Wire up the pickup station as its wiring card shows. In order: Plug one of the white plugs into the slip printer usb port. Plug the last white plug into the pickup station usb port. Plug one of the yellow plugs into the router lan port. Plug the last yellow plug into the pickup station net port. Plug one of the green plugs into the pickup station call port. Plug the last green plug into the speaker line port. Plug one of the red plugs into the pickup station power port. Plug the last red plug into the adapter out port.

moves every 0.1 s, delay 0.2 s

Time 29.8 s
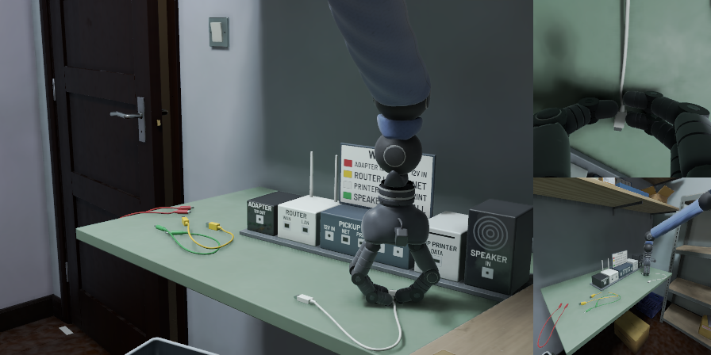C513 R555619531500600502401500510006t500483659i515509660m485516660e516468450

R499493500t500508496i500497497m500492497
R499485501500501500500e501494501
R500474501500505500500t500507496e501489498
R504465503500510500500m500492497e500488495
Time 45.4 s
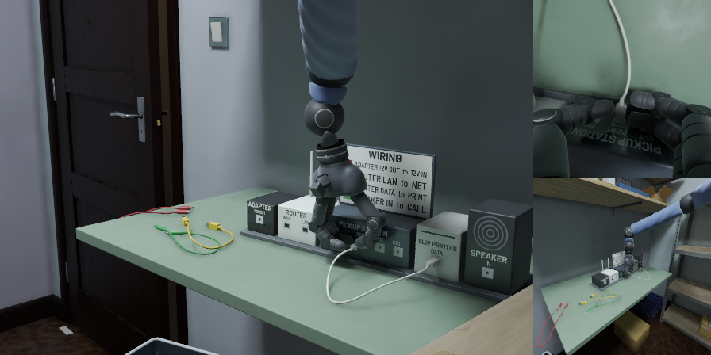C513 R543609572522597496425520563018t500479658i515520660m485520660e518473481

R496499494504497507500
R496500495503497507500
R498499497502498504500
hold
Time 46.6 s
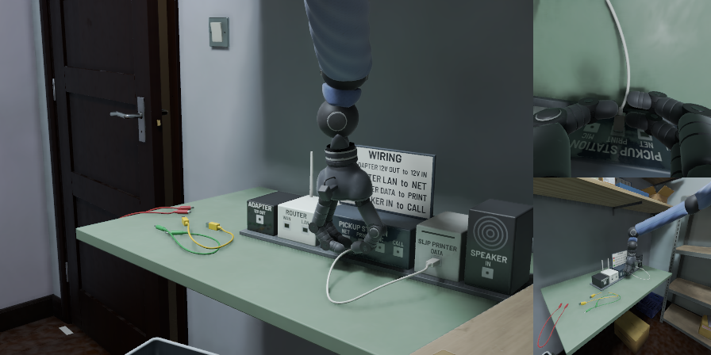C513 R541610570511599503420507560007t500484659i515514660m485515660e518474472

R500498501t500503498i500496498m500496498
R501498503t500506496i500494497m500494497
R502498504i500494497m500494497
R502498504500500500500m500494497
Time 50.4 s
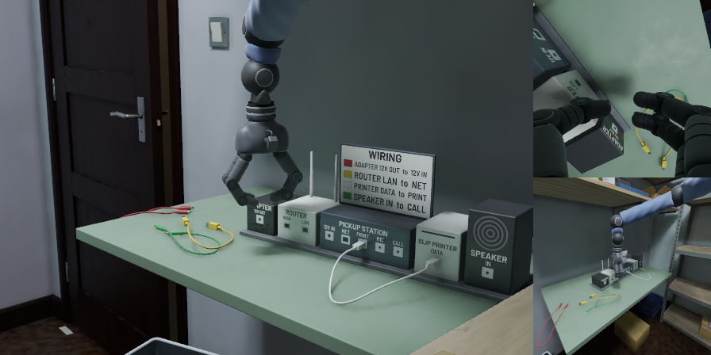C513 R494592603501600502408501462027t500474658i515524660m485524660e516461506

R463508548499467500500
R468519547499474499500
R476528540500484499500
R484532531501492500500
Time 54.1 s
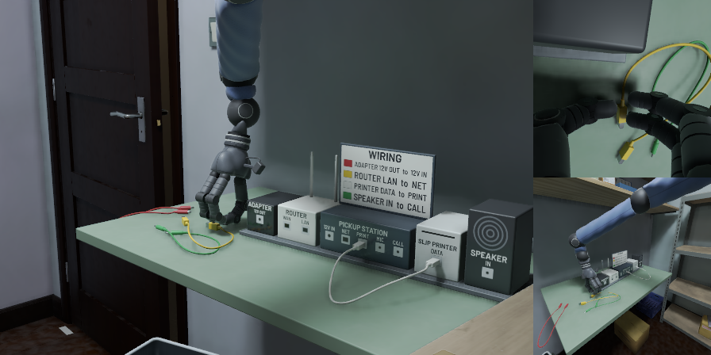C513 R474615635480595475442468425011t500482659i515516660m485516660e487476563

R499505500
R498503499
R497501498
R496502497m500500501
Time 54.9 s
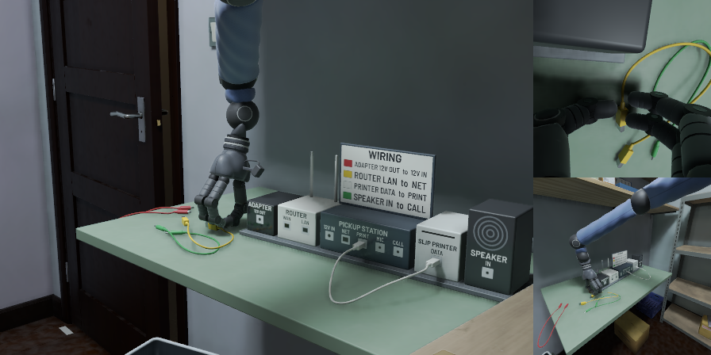C513 R473617634480595475442468425011t500482659i515516660m485516658e487478562

R498504499504500497500m500500503
R498502497505500495500m500499501
R497502497507500494500m500499500
R497501497509500493500
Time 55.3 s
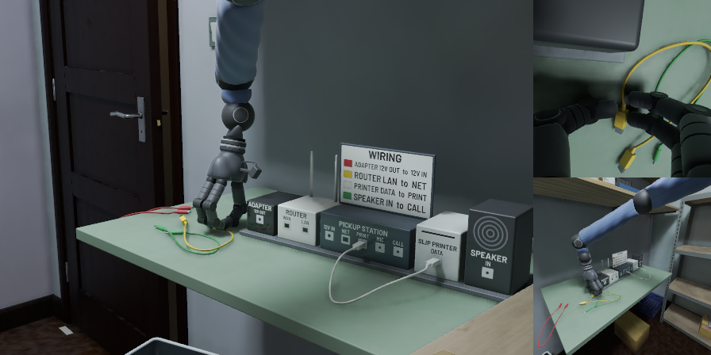C513 R473618634485597481441476423011t500483658i515516660m485517661e491477557

R497500497510500493500m500498499
R497500497510501493500
R496500498509501493500
R497500499506500495500
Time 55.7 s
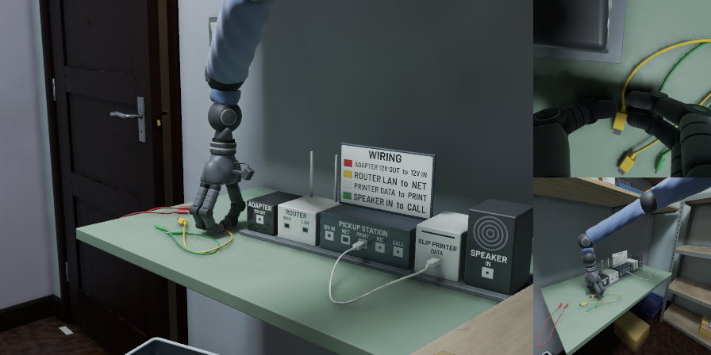C513 R473619633496600495439494421011t500482659i515516660m485516661e498476548

Rm500499499
hold
R498499500
hold
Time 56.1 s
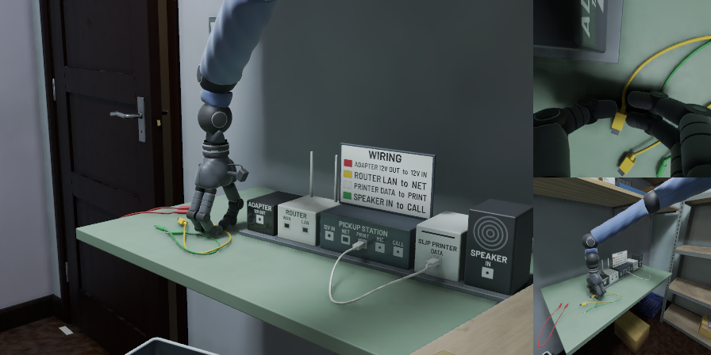C513 R472619633500600500439501421011t500482659i515516660m485516660e499475545

hold
hold
Rm500500499
hold
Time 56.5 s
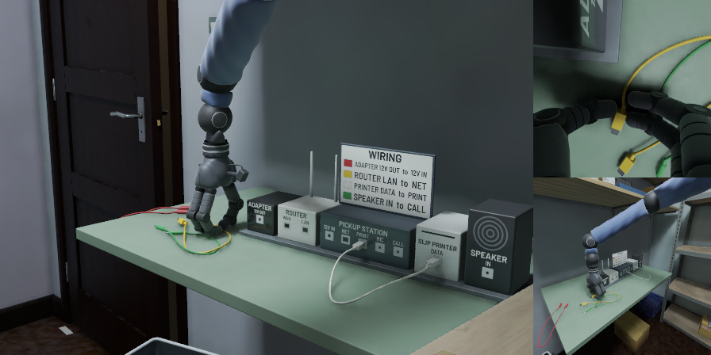C513 R472619633500600500439501421011t500482659i515516660m485516660e500475545

R499499499t500501500
hold
hold
hold
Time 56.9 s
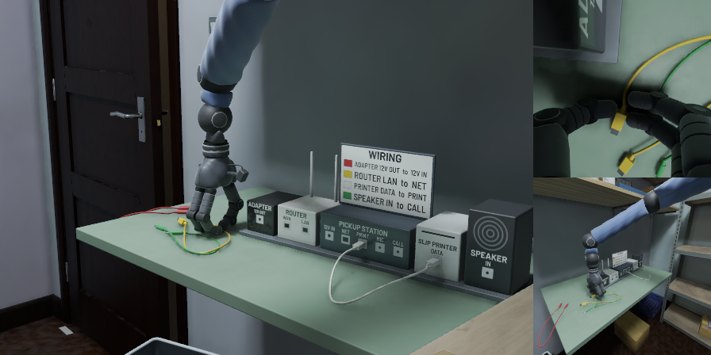C513 R472619633500600500439501421011t500482659i515516660m485516659e500475544

hold
R498498501m500500501
hold
hold
R499499500t500500499m500499500
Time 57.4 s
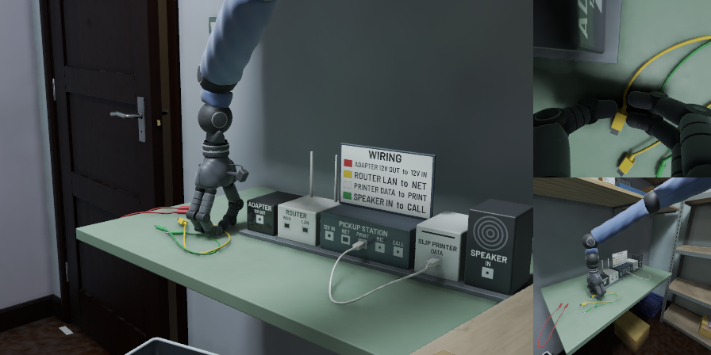C513 R472619633500600500439500421011t500483659i515516660m485516660e500475545

hold
Ri500496501
Ri500495500
hold
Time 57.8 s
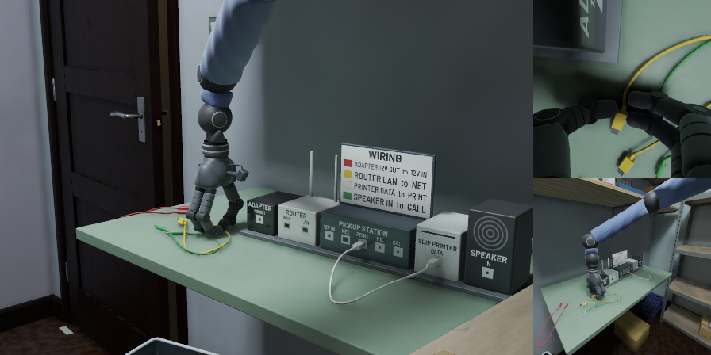C513 R472619633500600500439500421011t500483658i515516660m485516660e500475545

Rt500500501i500495500
Ri500495500
Ri500495500
Ri500494500
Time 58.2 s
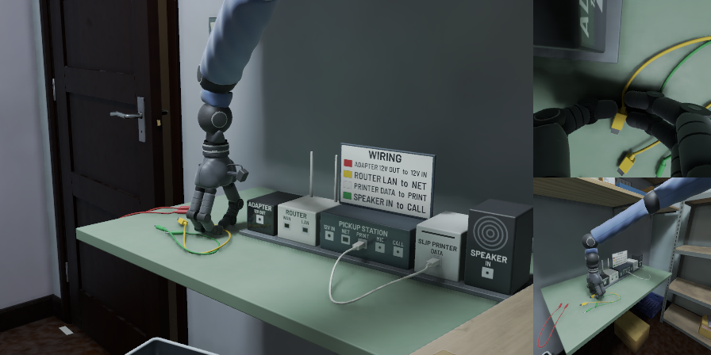C513 R472619633500600500439500421009t500482658i515512660m485516660e500475545

Ri500494500
Rt500502499i500499499
Rt500504498i500499498m500497499
Rt500506497i500498497m500495498
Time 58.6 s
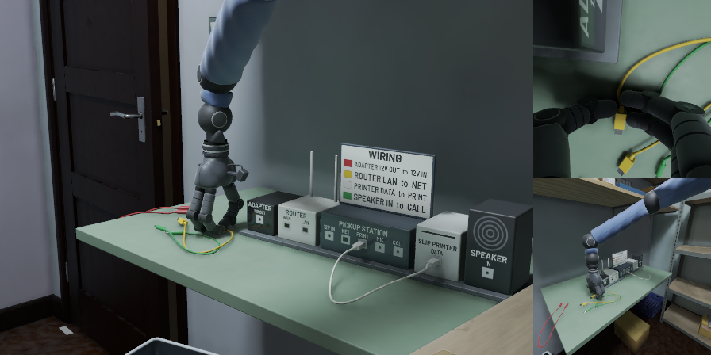C513 R472619633500600500439500421006t500482659i515505661m485516660e500475545

Rt500505498i500498498m500496498
Ri500498499
hold
hold
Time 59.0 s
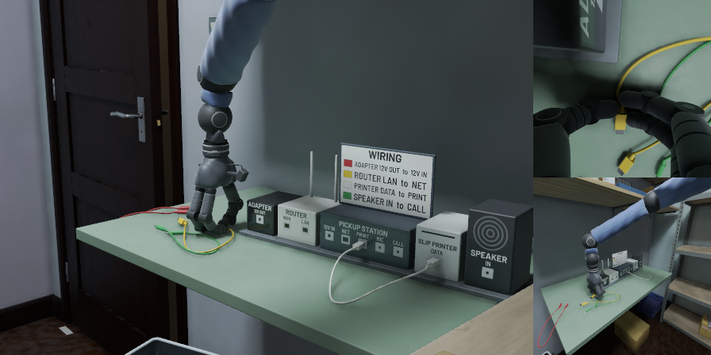C513 R472619633500600500439500421004t500484658i515506659m485516660e500475545

hold
Rm500496498
R498494500t500504498i500497499
R498486499500502500500
R499474498500508500500m500495498
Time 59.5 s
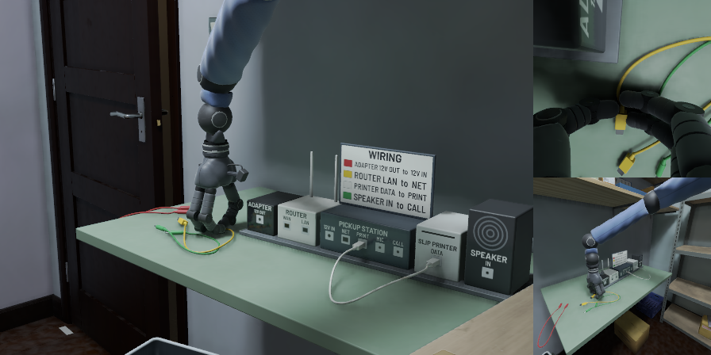C513 R472618633500600500439500421003t500484658i515506659m485516660e500475544

R500465495500514501500e509484488
R502457485500520501500t500505498e514480479
R504453476501526501500t500506497i500497498m500494498e518481468
R512460465501531501500i500496498m500493497e520487458
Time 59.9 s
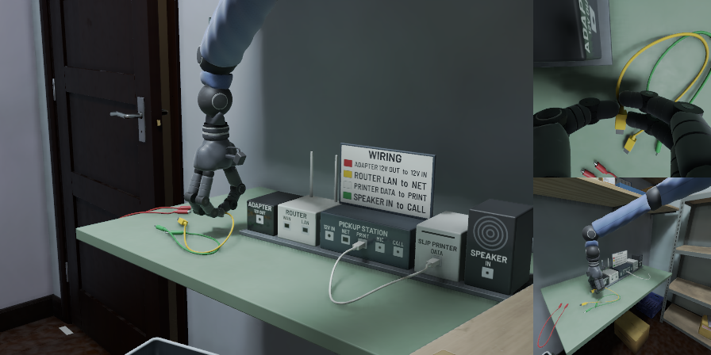C513 R473604629500600501424501435003t500485658i515505660m485516660e504467538

R520471456500533501500t500507497e520494450
R528490453500533501500i500495498e518504446
R534505452500532501500i500496498m500493497e515509445
R535513454500530500500t500506497m500492497e511514448
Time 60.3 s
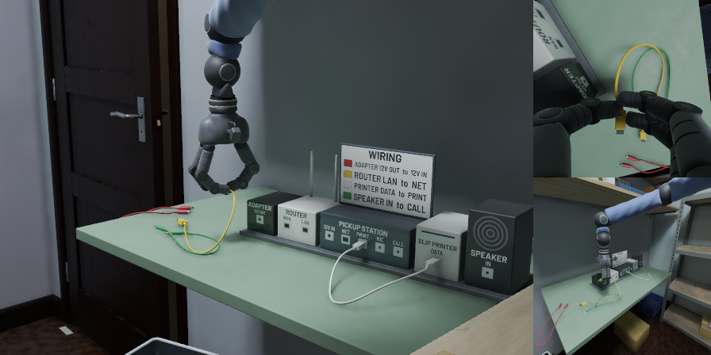C513 R482592611500600503402501479001t500486658i515504659m485515660e513464515

R536515455500529500500t500507497i500496498e509512448
R535517456500529500500e506513451
R535518460500529499500e503515456
R531520479501525499500e500515476
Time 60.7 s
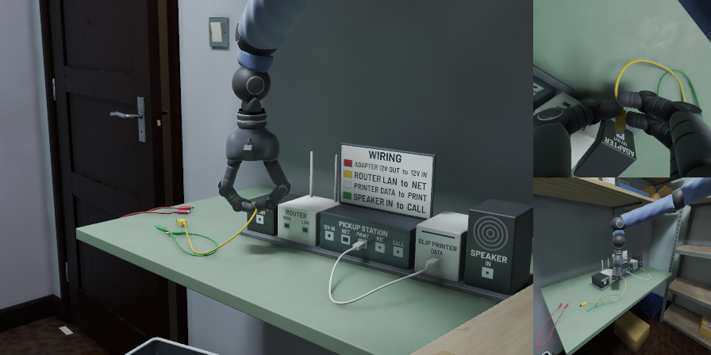C513 R498599591501600503403500525000t500486658i515503659m485515661e518469492

R526522498501520499500
R517517509500514499500
R508510510500508499500
R503503506
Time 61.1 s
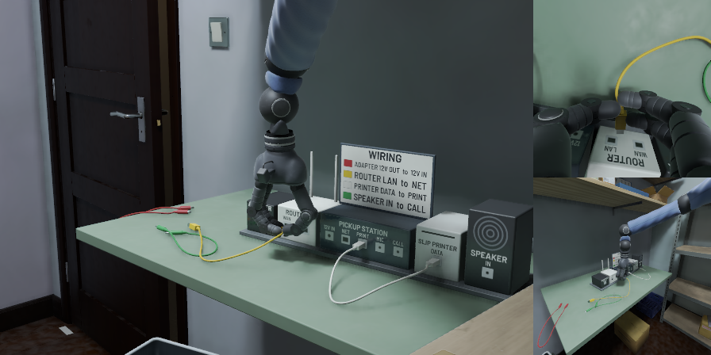C513 R510608587503600503416501554000t500486658i515503659m485515661e517475488

hold
hold
hold
hold
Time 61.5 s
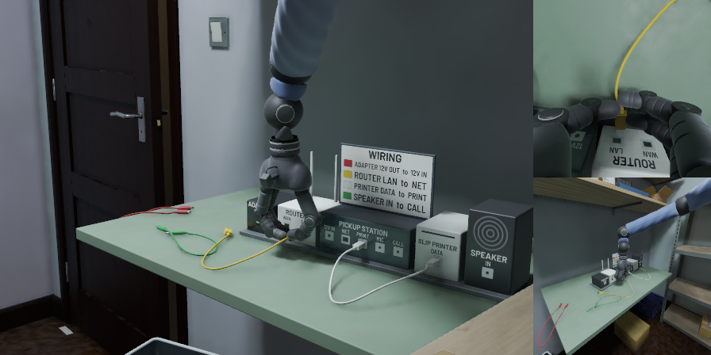C513 R511609588503600503417501556000t500486658i515503659m485515661e517476488

hold
hold
R498498501
R498498501
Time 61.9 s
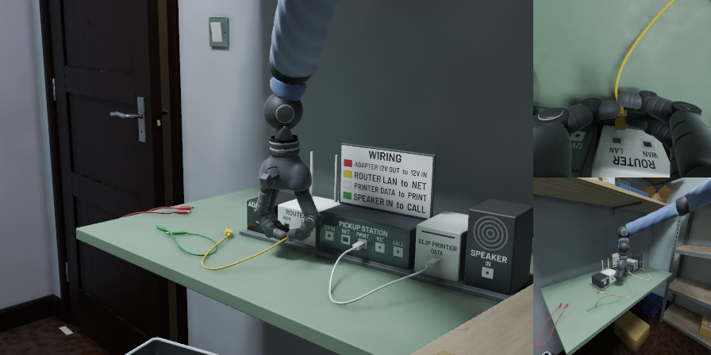C513 R511609588503600503417501556000t500486658i515503659m485515661e517476489

hold
hold
R501499503503503500500
R502499505505505500500
R502499504506506500500
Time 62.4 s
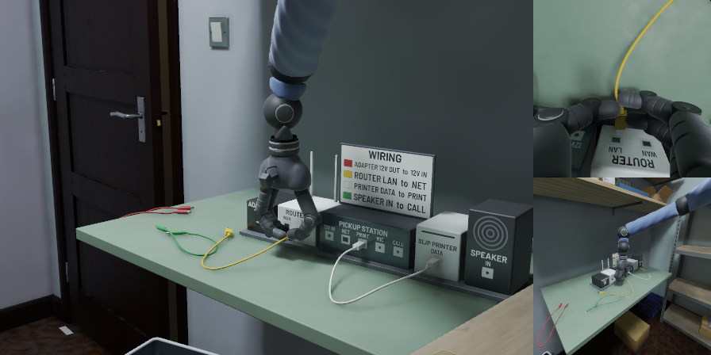C513 R511609589503600504418501557000t500486658i515503659m485515661e517477488

R502498505506506499500
R501498503504503499500
hold
hold
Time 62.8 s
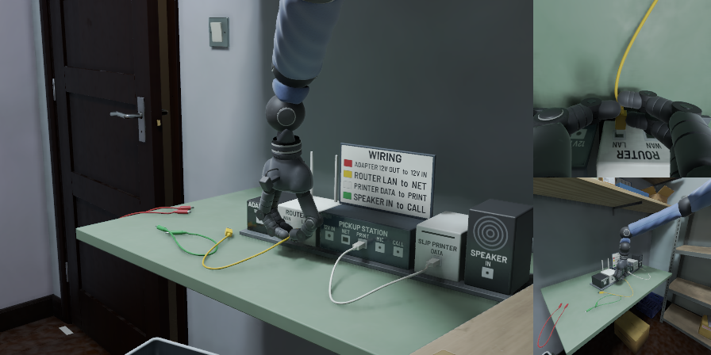C513 R513609591505599512423496564000t500486658i515503659m485515661e517478483

hold
hold
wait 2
R499498499
hold
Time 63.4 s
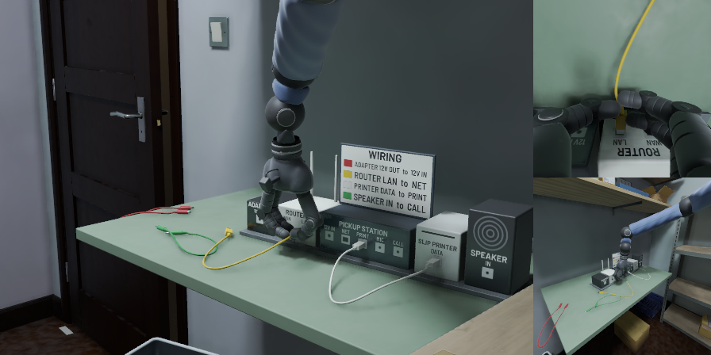C513 R513609591505599512423496563000t500486658i515503659m485515661e517478483

hold
hold
R499500502500501500500
R500501504
R500500504
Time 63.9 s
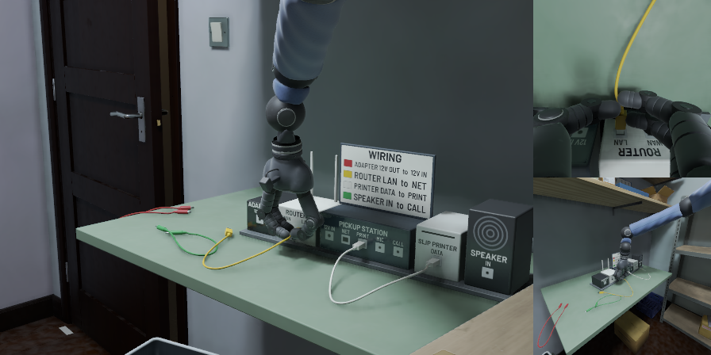C513 R513609591505599512423496564000t500486658i515503659m485515661e517479483

R501498503
R501498503
R502498504
R503498505
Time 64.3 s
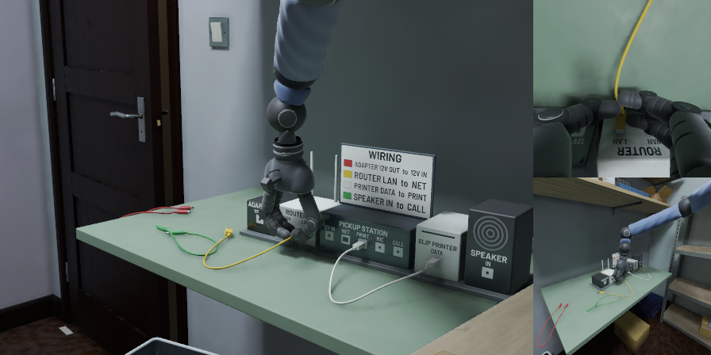C513 R514610592505599512423496564000t500487658i515503659m485515661e517479484

R503498505
R503498505
R503498506
R503498506
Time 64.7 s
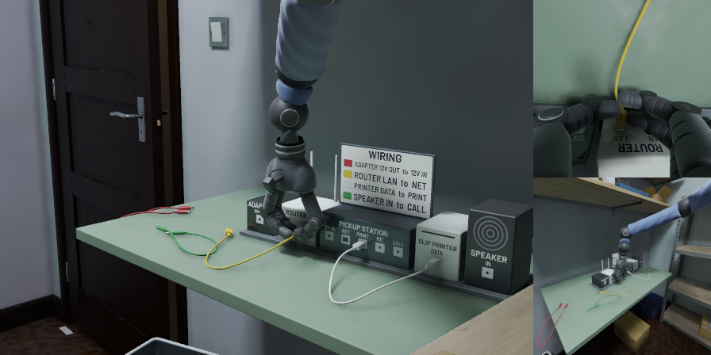C513 R515610593504599512423496564000t500487658i515503659m485515661e517479485

hold
hold
hold
R499498501500500500500t500505497i500498498m500493496
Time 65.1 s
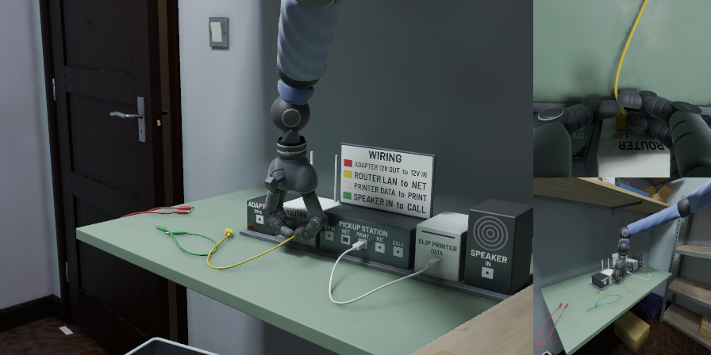C513 R515610594505599512423496564000t500487658i515503659m485515661e516479486

R498498500t500497500i500508500m500501498
R498498500t500488501i500518501m500509499
R498497499t500485502i500522501m500512499
R496492497t500485502i500518501m500511500
R492486495t500493500e502492496
